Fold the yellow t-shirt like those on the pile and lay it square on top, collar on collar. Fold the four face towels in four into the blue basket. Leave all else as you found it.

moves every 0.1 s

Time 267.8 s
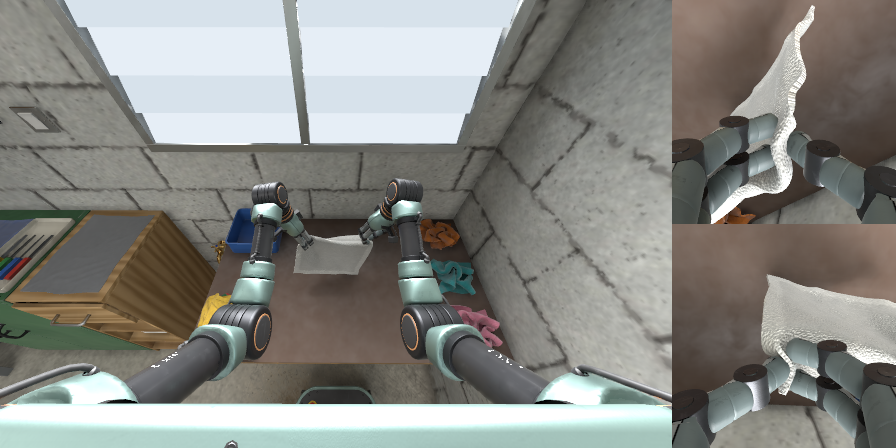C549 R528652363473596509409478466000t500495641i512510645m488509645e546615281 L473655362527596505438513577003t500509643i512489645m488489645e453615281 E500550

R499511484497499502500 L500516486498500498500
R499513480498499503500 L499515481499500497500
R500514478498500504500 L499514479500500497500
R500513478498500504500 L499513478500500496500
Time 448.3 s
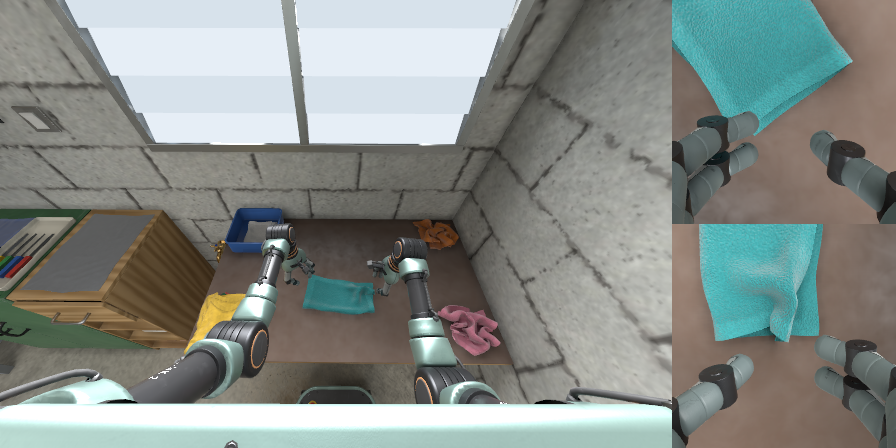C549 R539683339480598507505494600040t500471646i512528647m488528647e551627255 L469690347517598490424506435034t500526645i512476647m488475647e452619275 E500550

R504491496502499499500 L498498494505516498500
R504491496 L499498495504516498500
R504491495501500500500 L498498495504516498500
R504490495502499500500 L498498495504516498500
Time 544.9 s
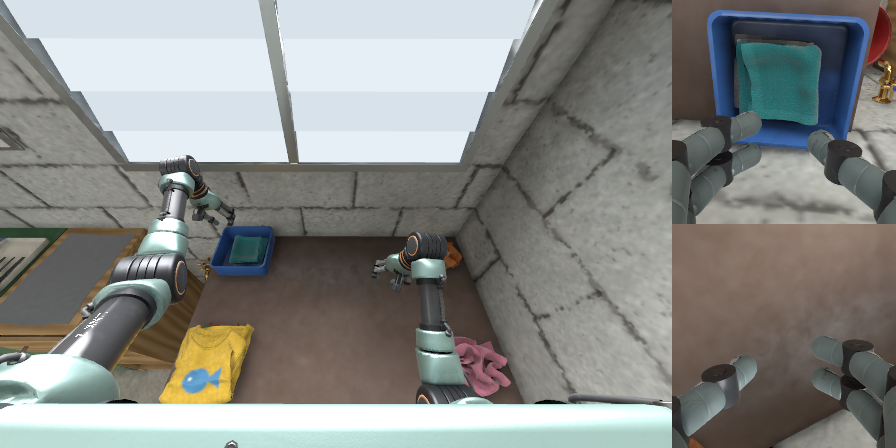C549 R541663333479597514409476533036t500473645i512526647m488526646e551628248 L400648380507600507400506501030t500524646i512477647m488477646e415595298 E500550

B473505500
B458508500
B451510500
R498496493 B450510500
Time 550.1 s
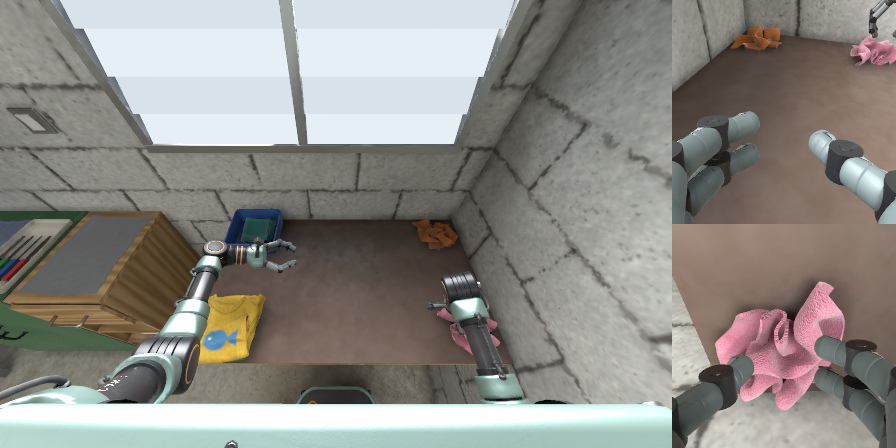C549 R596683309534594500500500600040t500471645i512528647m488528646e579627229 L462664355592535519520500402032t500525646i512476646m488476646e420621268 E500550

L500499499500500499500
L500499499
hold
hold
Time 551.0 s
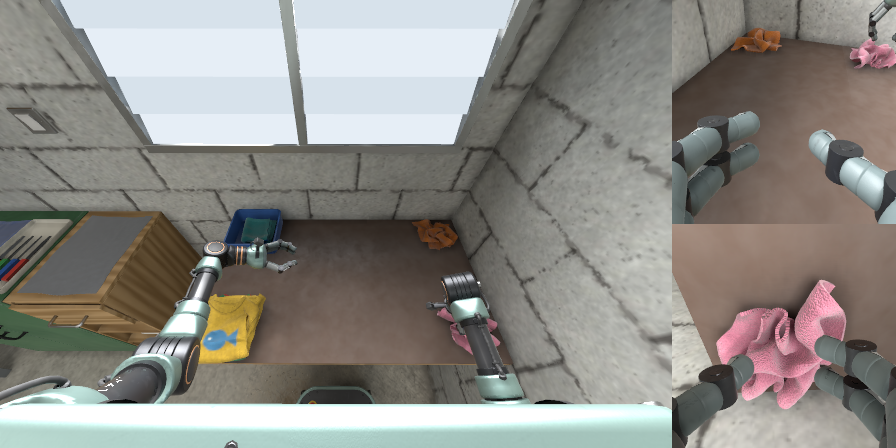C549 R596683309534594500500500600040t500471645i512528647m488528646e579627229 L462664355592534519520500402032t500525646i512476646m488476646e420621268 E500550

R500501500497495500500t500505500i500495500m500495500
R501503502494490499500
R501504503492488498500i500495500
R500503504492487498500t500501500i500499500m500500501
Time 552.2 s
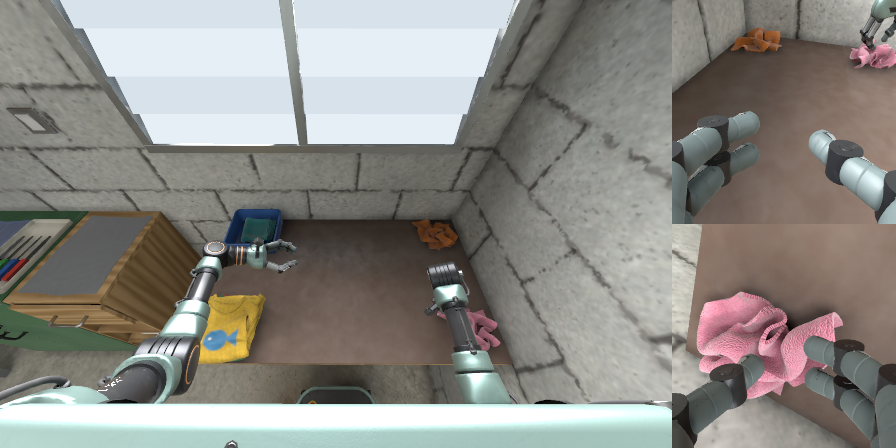C549 R595687313540591488452532582026t500478645i512521647m488521646e571629240 L462664355592534519520500402032t500525646i512476646m488476646e420621268 E500550

R496502503491487500500
R496502503491486500500
R496502502491487501500
R496501503491487501500
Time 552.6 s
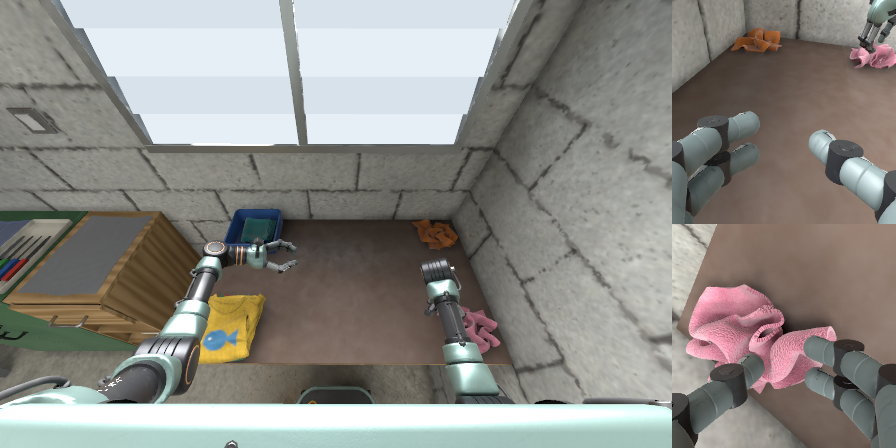C549 R593688314542589484438542566026t500478646i512521647m488521646e567629244 L462664355592534519520500402032t500525646i512476646m488476646e420621268 E500550

R496502502491486501500
R495502502491486501500
R495502502491486501500
R496502503490486501500
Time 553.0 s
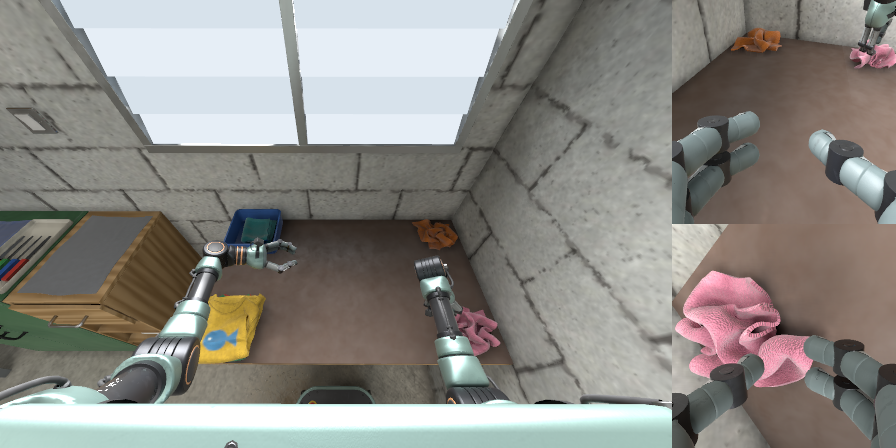C549 R591689316545587481426548546026t500478646i512521647m488521646e564629247 L462664355592534519520500402032t500525646i512476646m488476646e420621268 E500550

R496503503490486502500
R496502503490487502500
R496503501490487502500
R496503502490486502500
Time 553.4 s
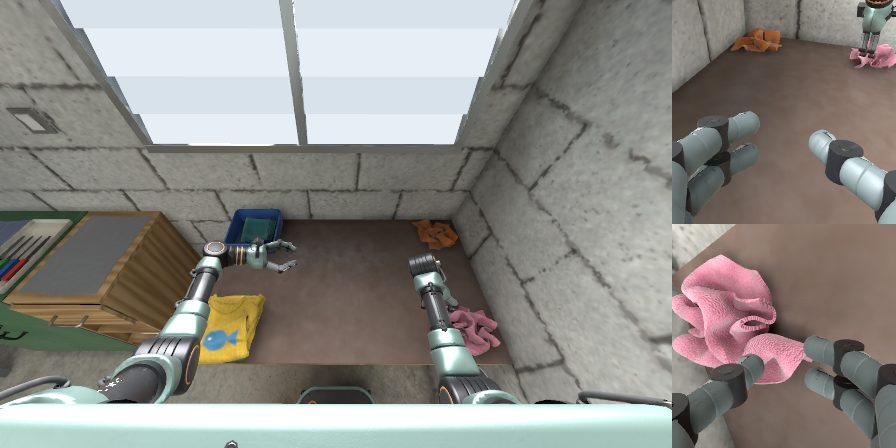C549 R590691317546585477417551523026t500478646i512521647m488521646e562628251 L462664355592534519520500402032t500525646i512476646m488476646e420621268 E500550

R496503502490486502500
R496503502490486502500
R497503502490486502500
R497504502490486502500
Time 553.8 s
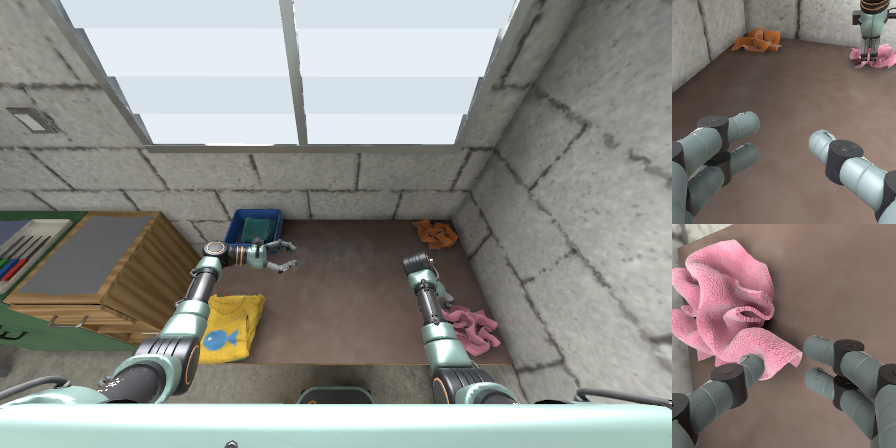C549 R588692318549583474414550499026t500478646i512521647m488521646e559628255 L462664355592534519520500402032t500525646i512476646m488476646e420621268 E500550

R497504502490486503500
R497504502490486503500
R498504502489486503500
R498504502489486503500
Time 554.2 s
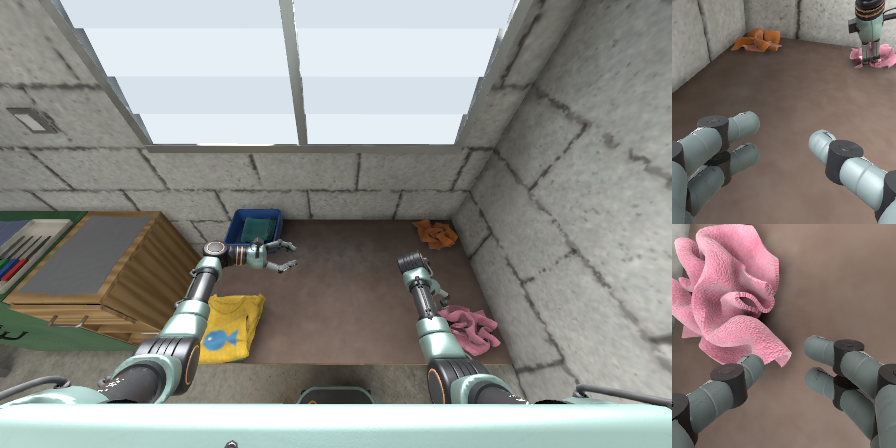C549 R587694319551581471414544473026t500478646i512521647m488521646e558627258 L462664355592534519520500402032t500525646i512476646m488476646e420621268 E500550

R498505502489486503500
R498505501490486503500
R499505502489486503500
R500505501489486503500
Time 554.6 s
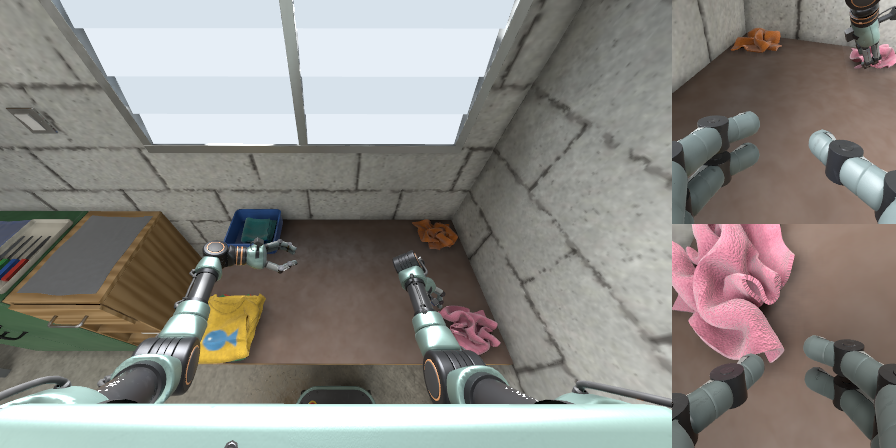C549 R586697320554578469422533447026t500478646i512521647m488521646e556625263 L462664354592534519520500402032t500525646i512476646m488476646e420621268 E500550

R500505502489486503500
R500505501489486504500
R500505501489486504500
R500505501489486504500
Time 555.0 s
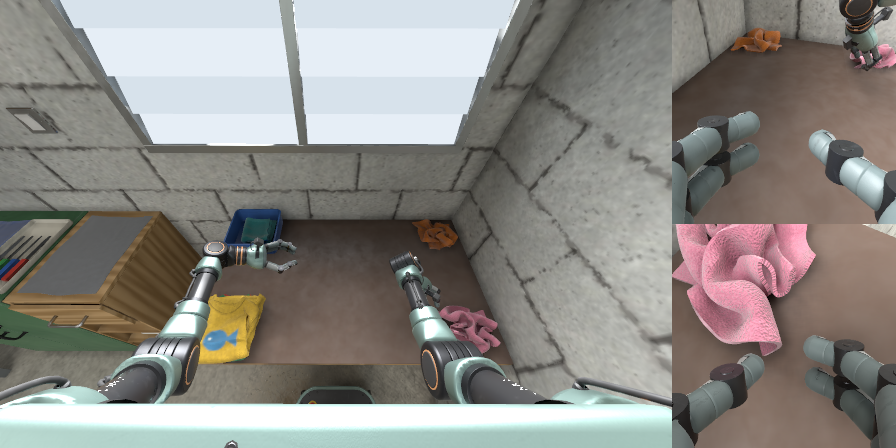C549 R586699321556576468431521430026t500478646i512521647m488521646e556624266 L462664354592534519520500402032t500525646i512476646m488476646e420621268 E500550

R500505501489486503500
R501505502489486503500
R501505502488486504500
R501505501489487504500
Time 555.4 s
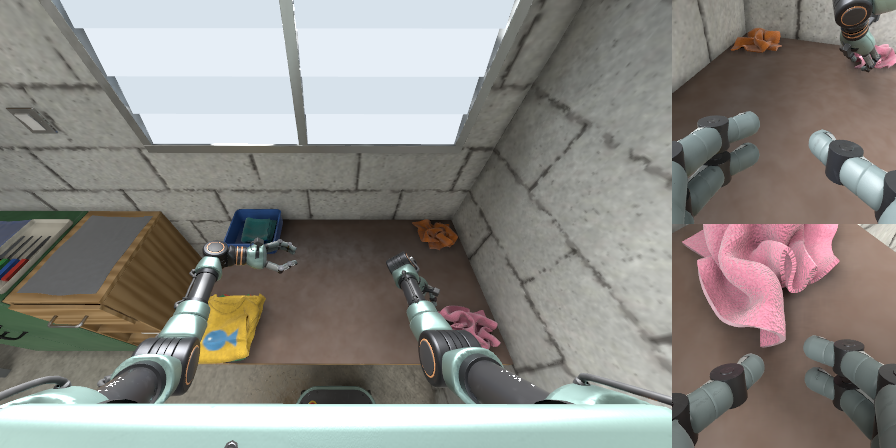C549 R587702322559573466448502414026t500478646i512521647m488521646e555621271 L462664354592534519520500402032t500525646i512476646m488476646e420621268 E500550

R501503500493492502500
hold
hold
hold
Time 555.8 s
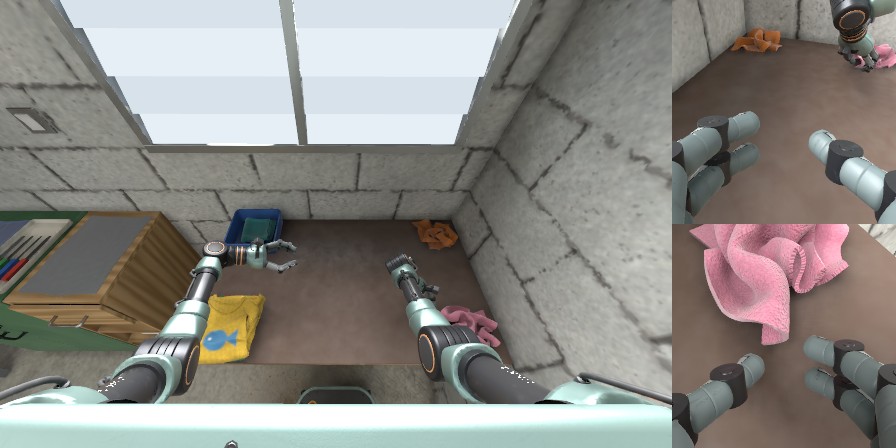C549 R587702322560573466451500413026t500478646i512521647m488521646e555621272 L462664354592534519520500402032t500525646i512476646m488476646e420621268 E500550

R504502497m500499501
R508505495500499501500
R510507493m500499500
R510507493
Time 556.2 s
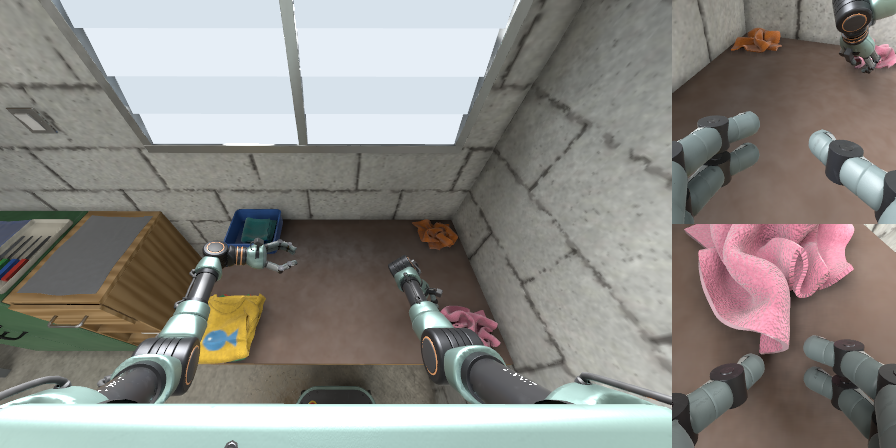C549 R590705321559573467451500413025t500478646i512521647m488520647e556622271 L462664354592534519520500402032t500525646i512476646m488476646e420621268 E500550

R511504493
R511501493
R511499493
R512499493
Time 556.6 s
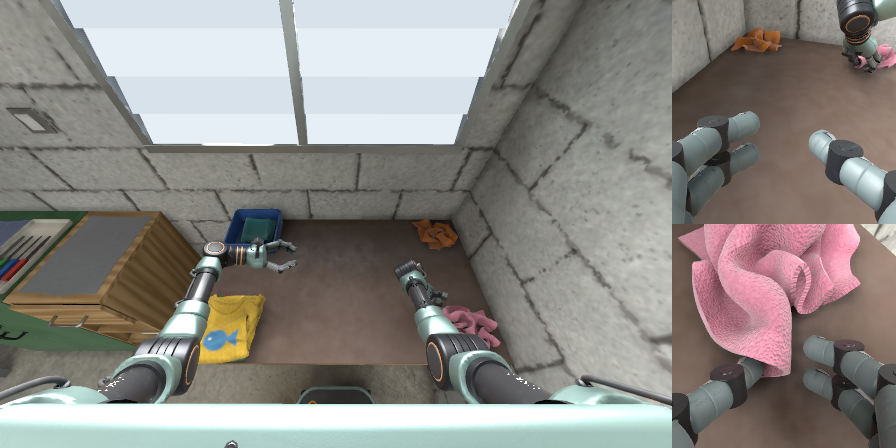C549 R594706318559573467451500413025t500478646i512521647m488520646e559623269 L462664354592534519520500402032t500525646i512476646m488476646e420621268 E500550

R512499492
R510500493
R507500495
R503499498
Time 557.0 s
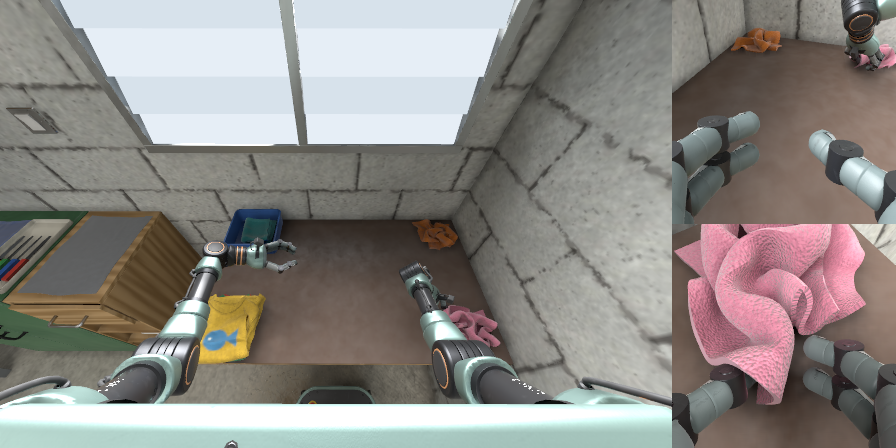C549 R598706316559573467451500413025t500478646i512521647m488520646e561624266 L462664355592534519520500402032t500525646i512476646m488476646e420621268 E500550

hold
hold
Rt500502499i500498499m500499500
Rt500508498i500493498m500495499
Rt500503499i500497499m500498499
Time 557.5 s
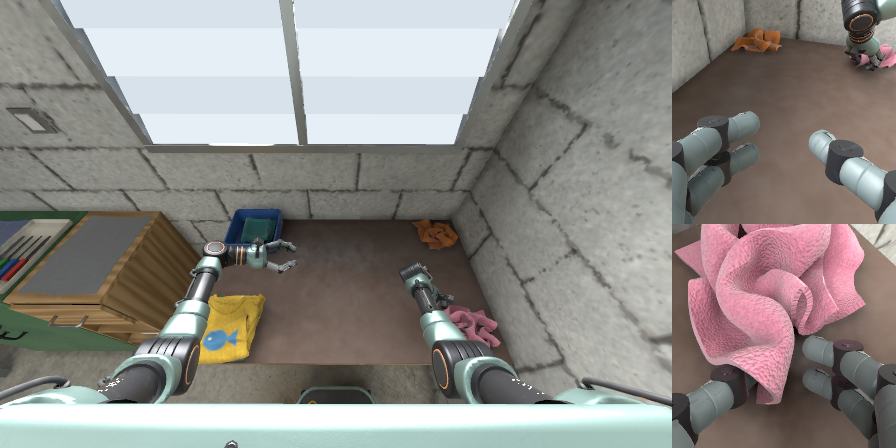C549 R598706316559573467451500413022t500480645i512519646m488519646e561624266 L462664354592534519520500402032t500525646i512476646m488476646e420621268 E500550

Rt500508497i500493498m500494498
Rt500501500i500500501m500499500
Rt500503500i500497500m500497500
Rt500498502i500501501m500501501
Rt500508497i500492497m500493498
Rt500517492i500486494m500487495
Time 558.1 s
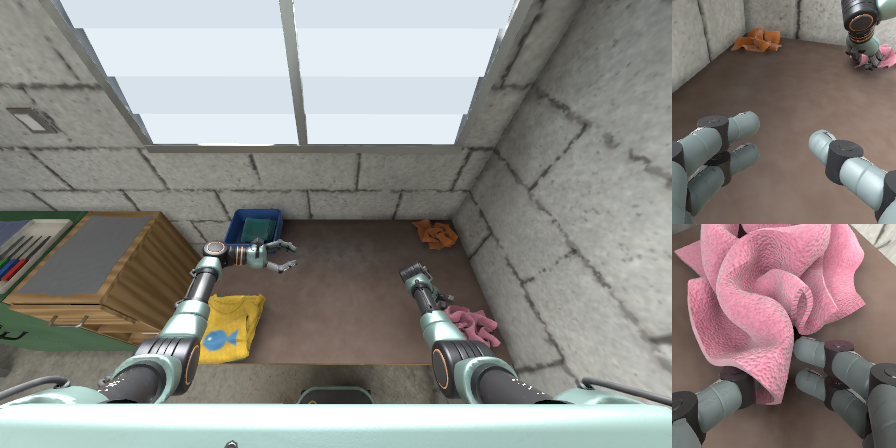C549 R598706316559573467451500413008t500488643i512512645m488513645e561624266 L462664354592534519520500402032t500525646i512476646m488476646e420621268 E500550

Rt500515493i500487495
Rt500513494i500489496m500489496
Rt500510496i500491497
Rt500517491i500485494m500486494
Rt500518490i500484493m500485493
Rt500520488i500482492m500483492
Rt500520488i500482491m500483492
hold
Rt500521488i500482491m500483492
hold
Rt500521487
Ri500481490m500482491
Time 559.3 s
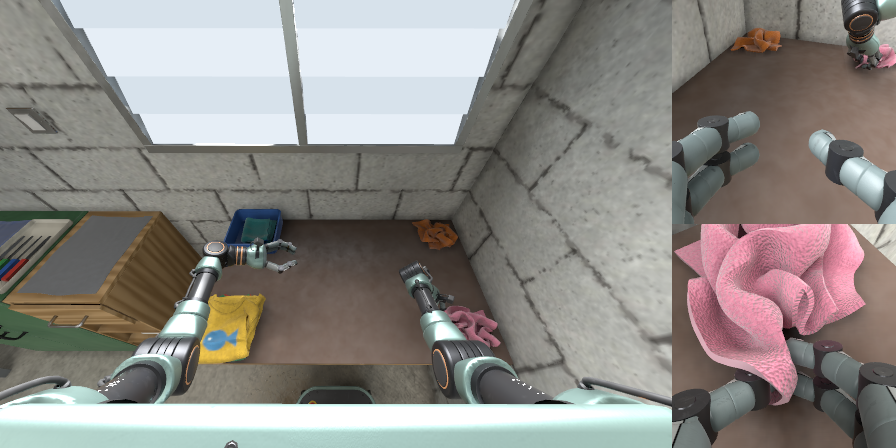C549 R598706316559573467451500413000t500496642i512507644m488507644e561624266 L462664354592534519520500402032t500525646i512476646m488476646e420621268 E500550

Ri500480490
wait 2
R497488503506506500500
R493478507512511500500
R490474510514514500500
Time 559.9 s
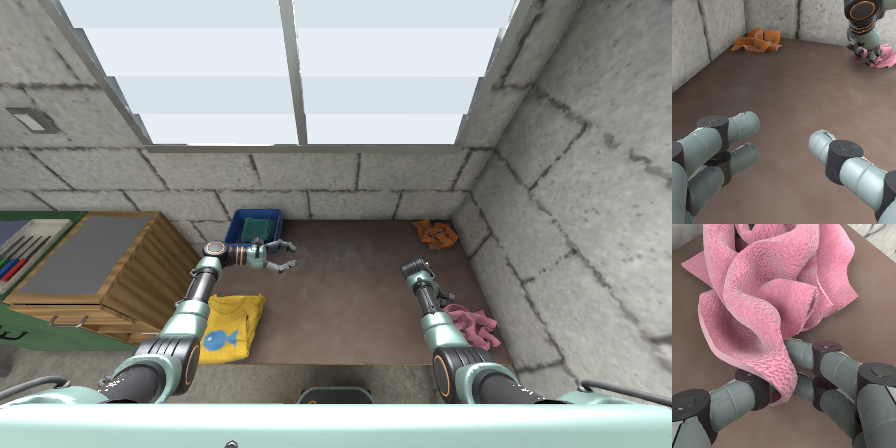C549 R596700318556577469443509418000t500496642i512506644m488507644e561625263 L462664354592534519520500402032t500525646i512476646m488476646e420621268 E500550

R489478510513514500500
R489480512513515501500
R489481512512515501500m500482491
R489482512511514501500t500521486
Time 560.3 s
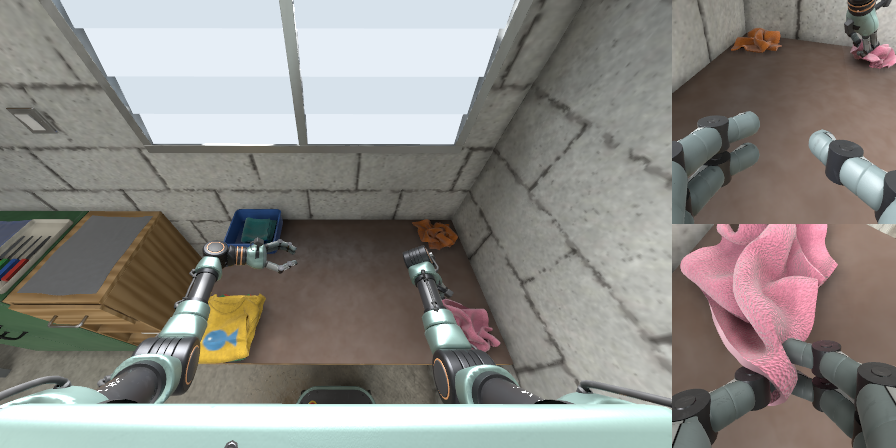C549 R591693324549582472427521435000t500496642i512506644m488506644e561625262 L462664355592534519520500402032t500525646i512476646m488476646e420621268 E500550

R488482512512514501500
R488483511512515502500m500482491
R488483510511515502500
R488483511511515502500
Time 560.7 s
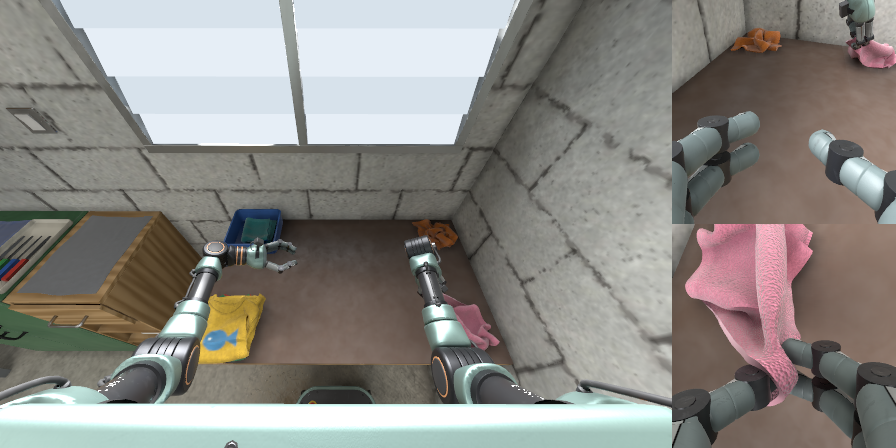C549 R585686329542588477415529456000t500496641i512506644m488506644e560625263 L462664354592534519520500402032t500525646i512476646m488476646e420621268 E500550

R487484512510515502500
R487484512510515503500
R487484512510515503500
R487484511509515503500
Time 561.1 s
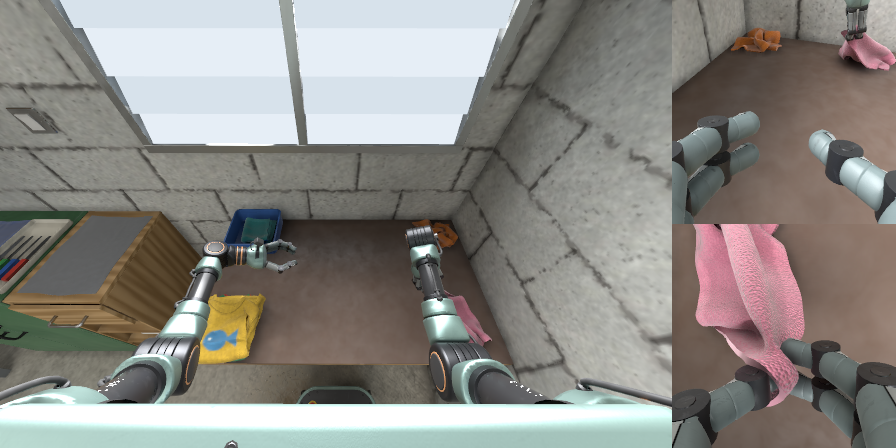C549 R579679335533593482406530483000t500496641i512506644m488506644e559624266 L462664354592534519520500402032t500525646i512476646m488476646e420621268 E500550

R486484511509515503500
R487485510509515504500
R486484511509515504500
R487484511508515504500
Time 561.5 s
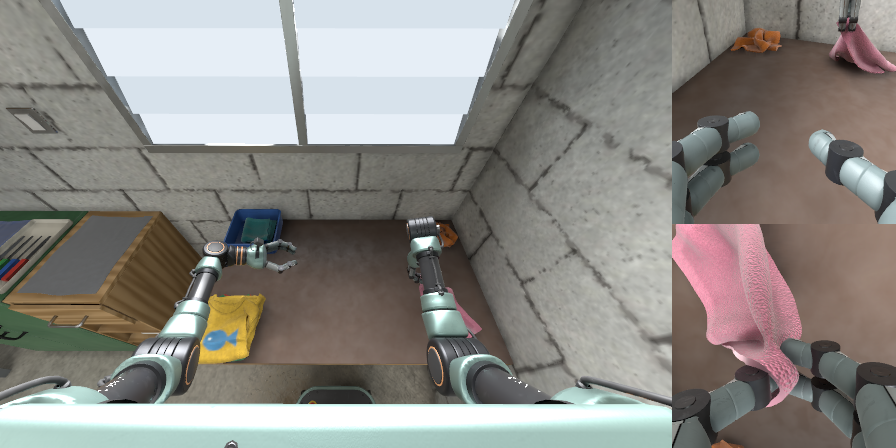C549 R574673340526596487404526504000t500496641i512506644m488506644e559623267 L462664354592534519520500402032t500525646i512476646m488476646e420621268 E500550

R486484511508515504500
R487485510507514504500
R486485510507514505500
R486484510507515505500
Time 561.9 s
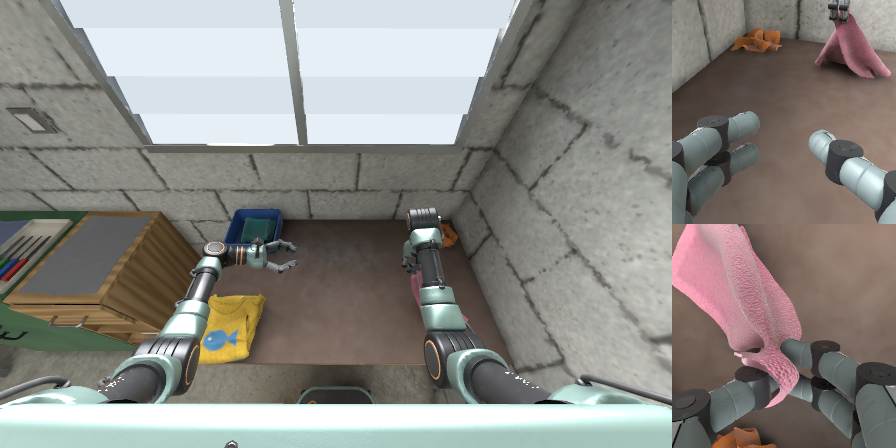C549 R568668344517598492405519526000t500496641i512506644m488505644e558622270 L462664354592534519520500402032t500525646i512476646m488476646e420621268 E500550

R486484509507515505500
R487484509506514506500
R487486508506513506500
R492491504504508503500m500483491
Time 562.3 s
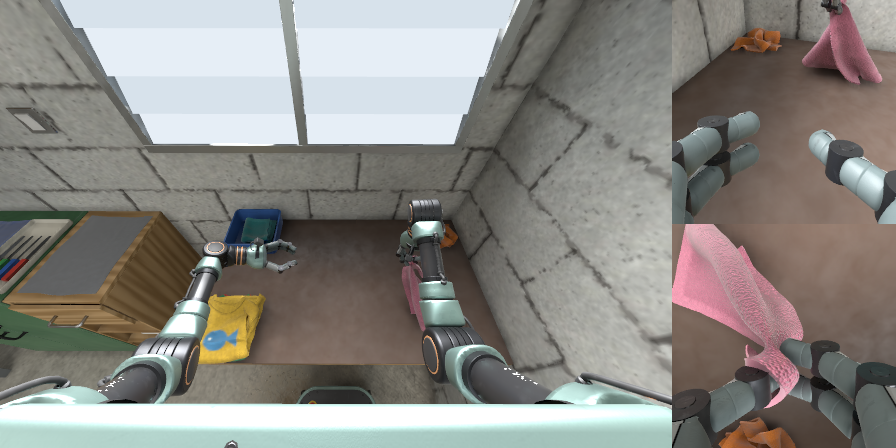C549 R562662349509600498411509546000t500496641i512506644m488505643e557621272 L462664354592534519520500402032t500525646i512476646m488476646e420621268 E500550

R497496501
hold
hold
hold
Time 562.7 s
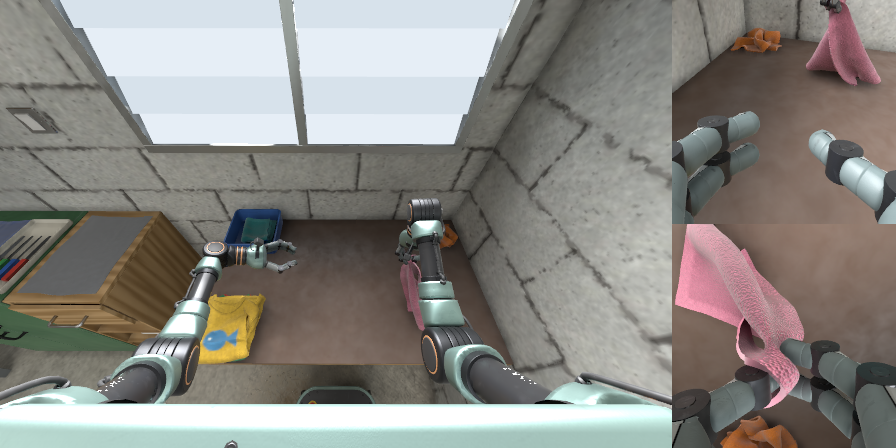C549 R562661349509600499412509546000t500496641i512506644m488505643e556621272 L462664354592534519520500402032t500525646i512476646m488476646e420621268 E500550

hold
R501499499
hold
hold
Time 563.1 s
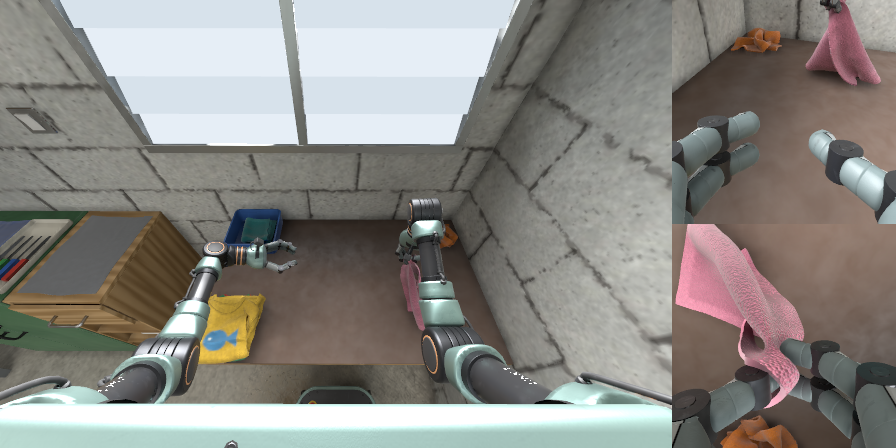C549 R562661349509600499412509546000t500496641i512506644m488505643e557621272 L462664354592534519520500402032t500525646i512476646m488476646e420621268 E500550

hold
hold
hold
hold
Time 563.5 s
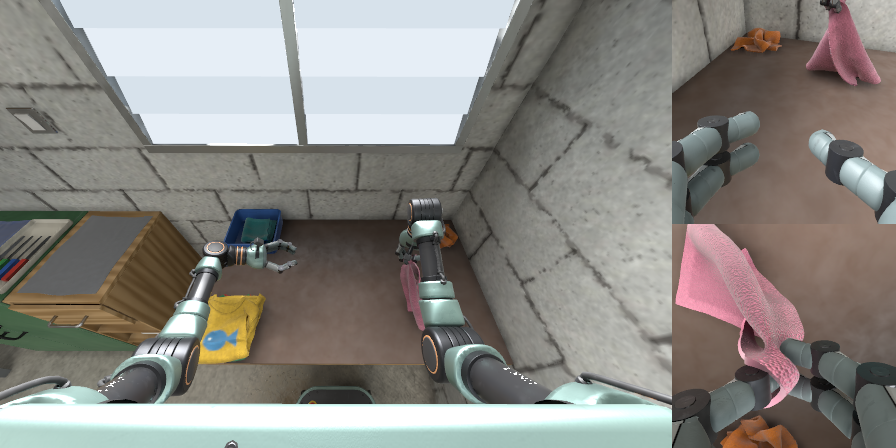C549 R562661349509600499412509546000t500496641i512506644m488505643e557621272 L462664354592534519520500402032t500525646i512476646m488476646e420621268 E500550

R495493502502506503500
R489487506504512505500
R486483508505515506500
R486484507505514506500
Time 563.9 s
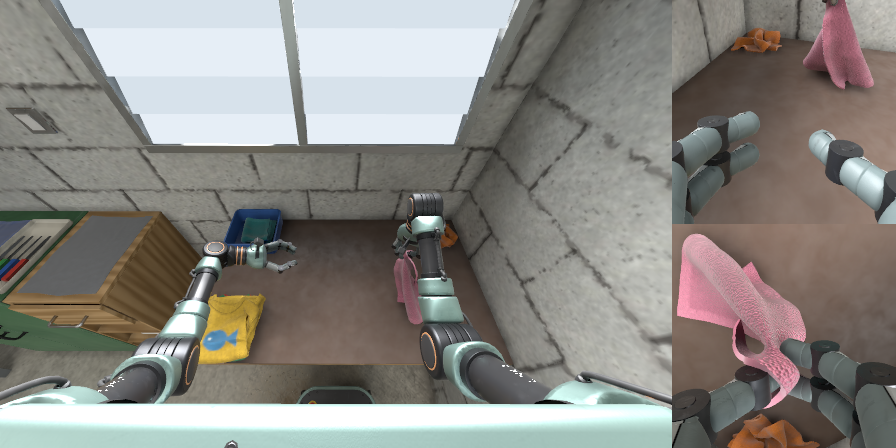C549 R557657352503600503420500560000t500496641i512506644m488505643e556621273 L462664354592534519520500402032t500525646i512476646m488476646e420621268 E500550

R487484507505513507500
R487483507504514507500
R487484506503513507500
R486483506503513508500
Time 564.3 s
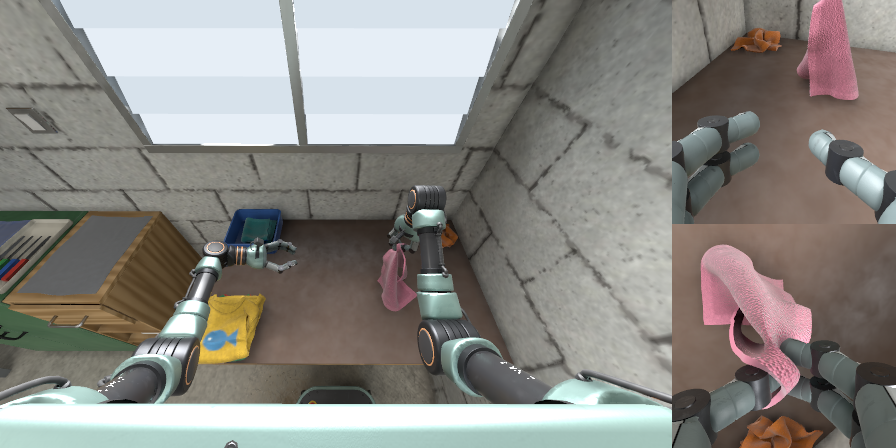C549 R551650355493599509435488575000t500496641i512505644m488505643e555619275 L462664354592534519520500402032t500525646i512476646m488476646e420621268 E500550

R487484505503513508500
R487483504503513508500
R487484503503513507500
R487483504503513508500
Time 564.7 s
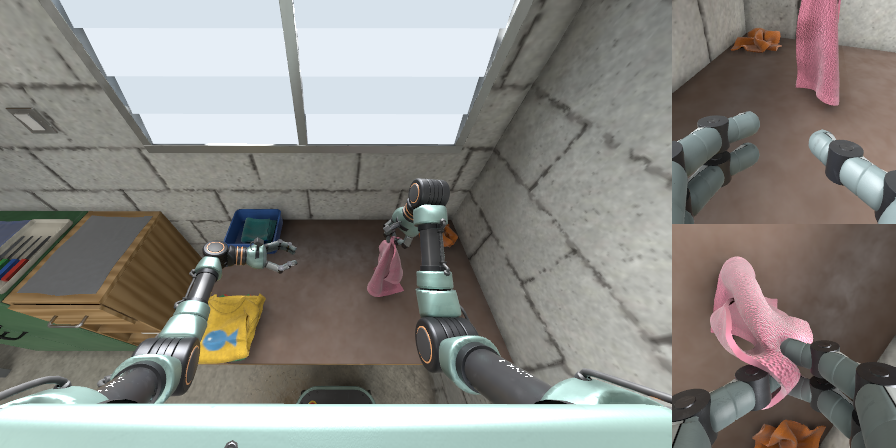C549 R546644358486598515450480584000t500496641i512505644m488504643e554619276 L462664354592534519520500402032t500525646i512476646m488476646e420621268 E500550

R487483503502512508500
R488483503501511508500
R488483502501511508500
R488483502501512508500t500521487
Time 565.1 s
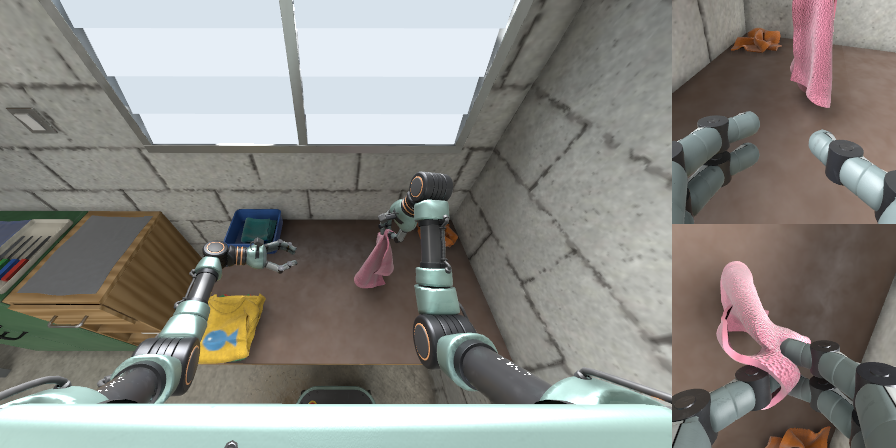C549 R540637359477595520467473591000t500496641i512505644m488504643e553618277 L462664354592534519520500402032t500525646i512476646m488476646e420621268 E500550

R488483501501511509500
R489483500501511509500
R489483499500511509500i500481490
R489483499500510508500
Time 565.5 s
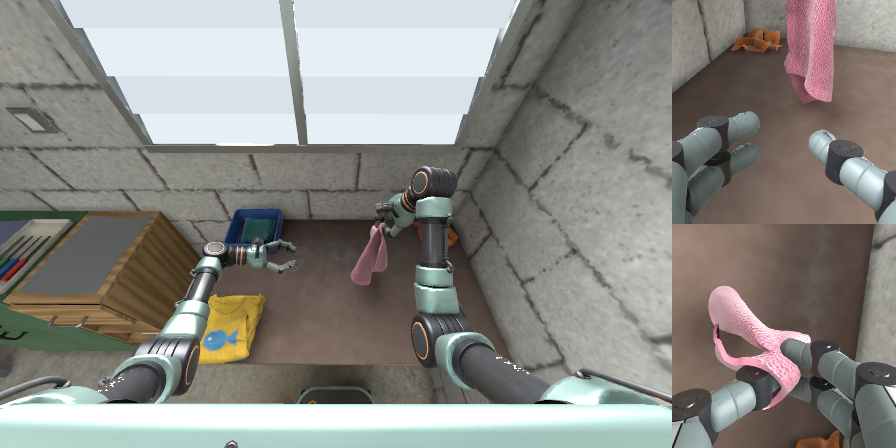C549 R535630360469592525486470594000t500496641i512506644m488504643e552618277 L462664354592534519520500402032t500525646i512476646m488476646e420621268 E500550

R488482499500510509500
R489483498499510509500
R489483498499510509500
R491484497499509508500
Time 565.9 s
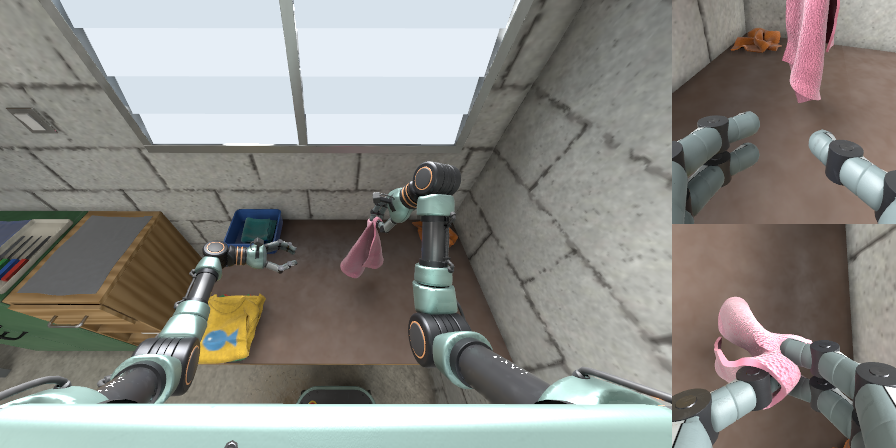C549 R530623360462588529503470595000t500497641i512505644m488504643e551618278 L462664354592534519520500402032t500525646i512476646m488476646e420621268 E500550

R494489498500506505500
R498495498500502502500
R500499499500500501500
R501500499
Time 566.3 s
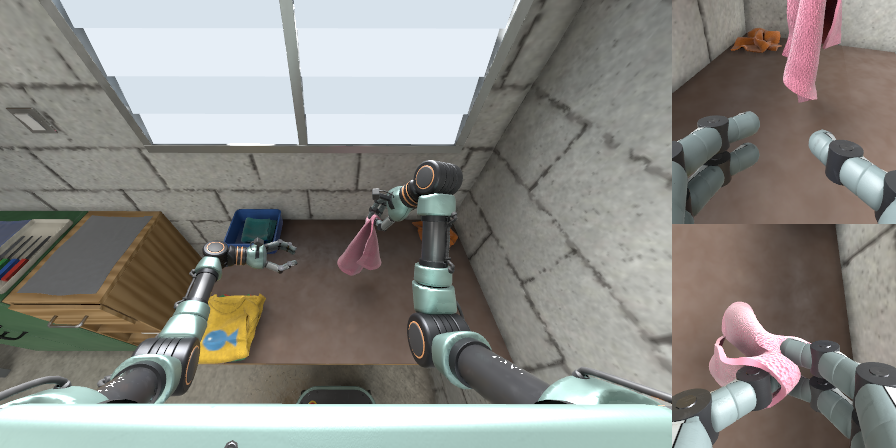C549 R529621360460587530507470595000t500497641i512505644m488504643e550617278 L462664354592534519520500402032t500525646i512476646m488476646e420621268 E500550

hold
hold
hold
hold
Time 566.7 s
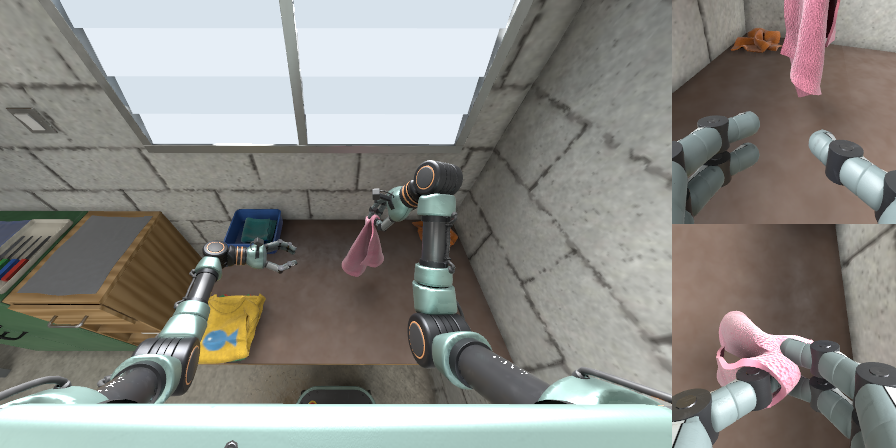C549 R529622360460587530507470595000t500497641i512505644m488504643e550618278 L462664354592534519520500402032t500525646i512476646m488476646e420621268 E500550

hold
hold
hold
hold
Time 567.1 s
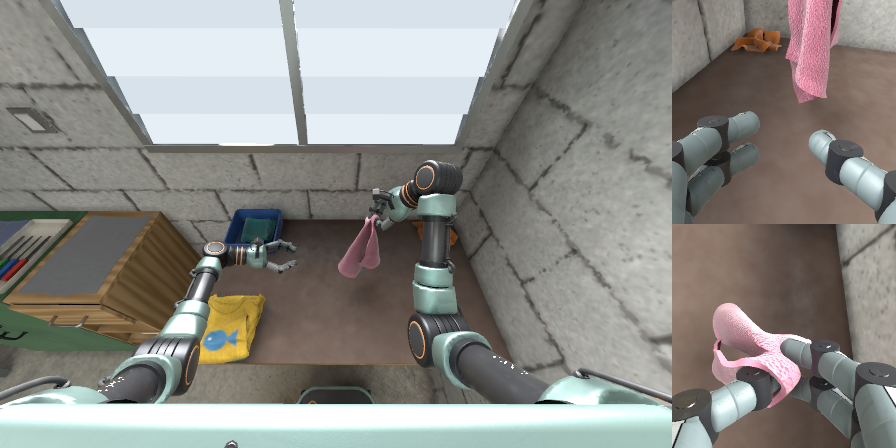C549 R529622360460587530507470595000t500497641i512505644m488504643e550618278 L462664354592534519520500402032t500525646i512476646m488476646e420621268 E500550

hold
hold
hold
hold
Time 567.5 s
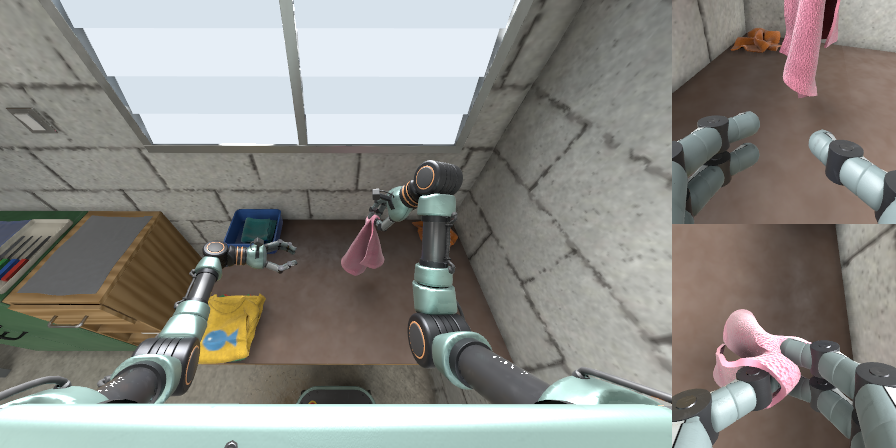C549 R529622360460587530507470595000t500497641i512505644m488504643e550618278 L462664354592534519520500402032t500525646i512476646m488476646e420621268 E500550

hold
hold
hold
hold
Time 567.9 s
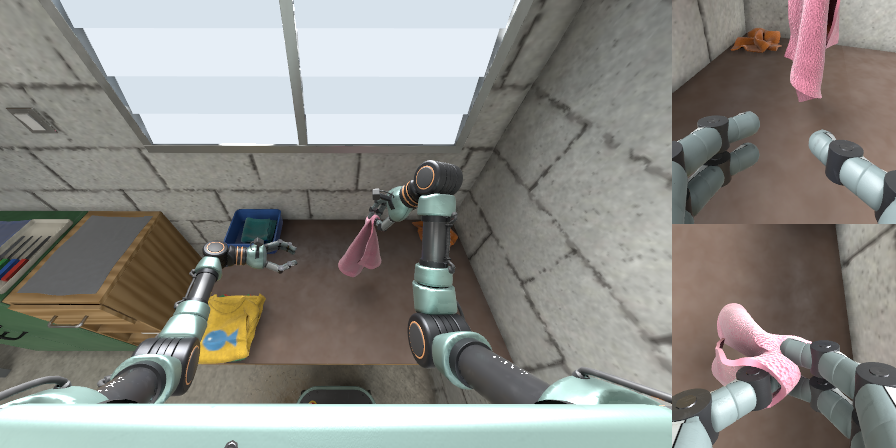C549 R529622360460587530507470595000t500497641i512505644m488504643e550618278 L462664354592534519520500402032t500525646i512476646m488476646e420621268 E500550

hold
hold
hold
hold
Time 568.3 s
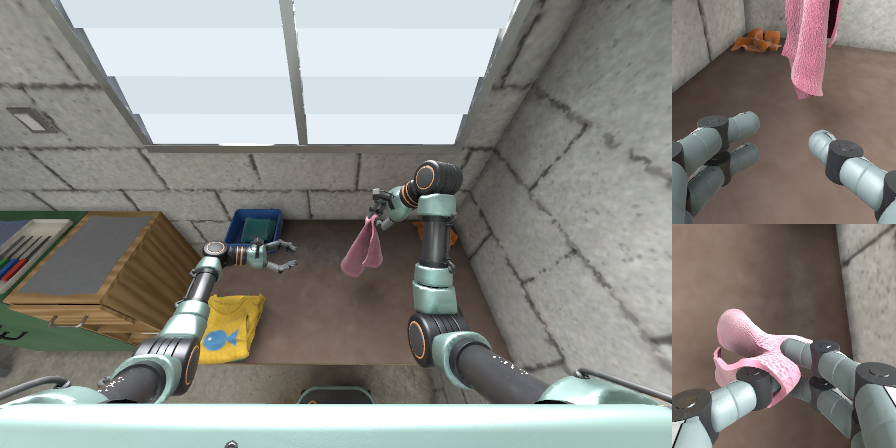C549 R529622360460587530507470595000t500497641i512505644m488504643e550618278 L462664354592534519520500402032t500525646i512476646m488476646e420621268 E500550

hold
hold
hold
hold
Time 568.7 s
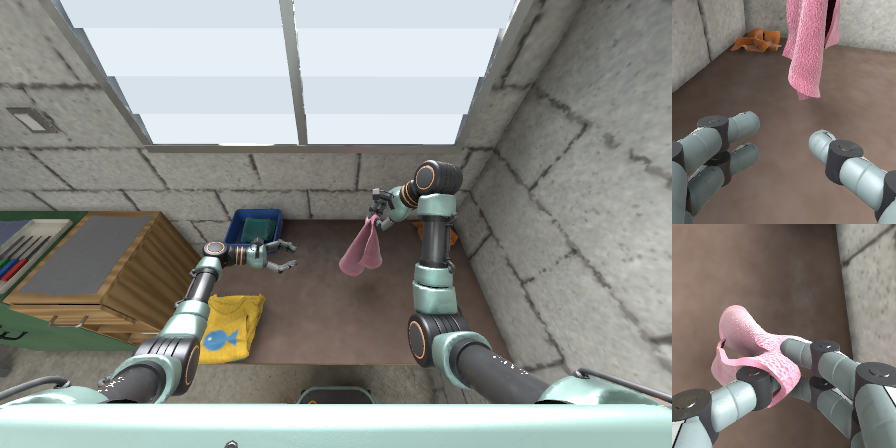C549 R529622360460587530507470595000t500497641i512505644m488504643e550618278 L462664354592534519520500402032t500525646i512476646m488476646e420621268 E500550

hold
hold
hold
hold
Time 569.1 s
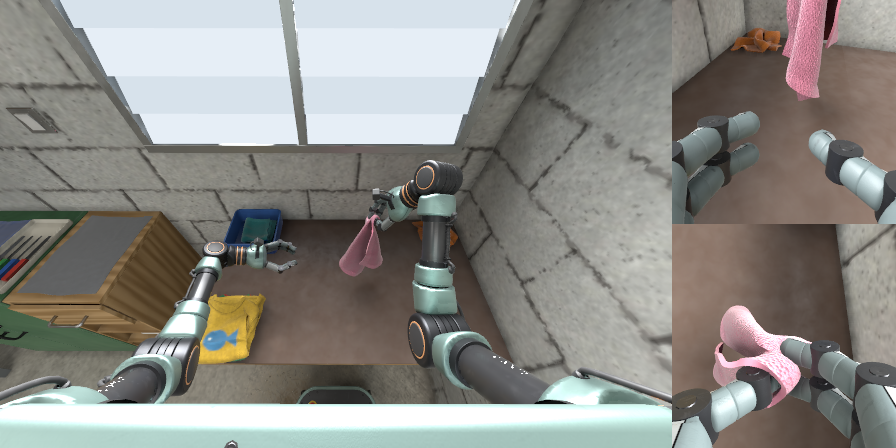C549 R529622360460587530507470595000t500497641i512505644m488504643e550618278 L462664354592534519520500402032t500525646i512476646m488476646e420621268 E500550

hold
hold
hold
hold
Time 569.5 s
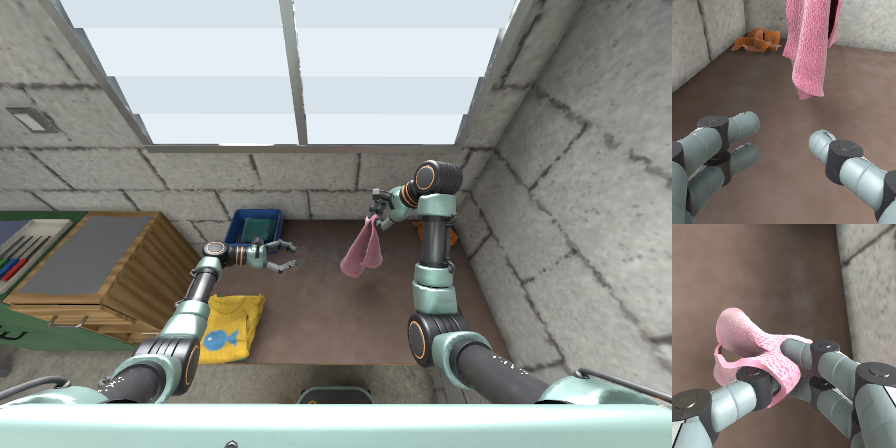C549 R529622360460587530507470595000t500497641i512505644m488504643e550618278 L462664354592534519520500402032t500525646i512476646m488476646e420621268 E500550

hold
hold
hold
hold
